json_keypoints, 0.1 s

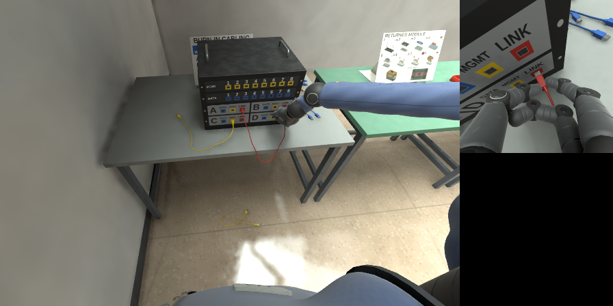R 920 -394 865, 64 -8 -76, -46 -83 -31, 0, tips 0 -1 169, 15 25 177, -15 -24 120. Base. Head -7 49. Camera 133 -17 1563, 64 -8 -76, -13 -99 0
{"arm": {"points": [843.0, -384.5, 956.7, 924.8, -385.6, 868.3, 915.5, -402.3, 862.2], "thumb": [0.0, -0.8, 169.0], "index": [15.2, 25.1, 176.8], "middle": [-15.2, -24.3, 119.5]}, "base": [0.0, 0.0, 0.000], "head": [-0.126, 0.862]}

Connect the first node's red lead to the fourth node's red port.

{"arm": {"points": [845.4, -384.7, 956.6, 927.2, -386.5, 868.3, 917.9, -403.1, 862.3], "thumb": [0.0, 15.8, 157.1], "index": [15.2, 0.4, 167.8], "middle": [-15.2, -25.2, 118.7]}, "base": [0.1, 0.0, 0.000]}
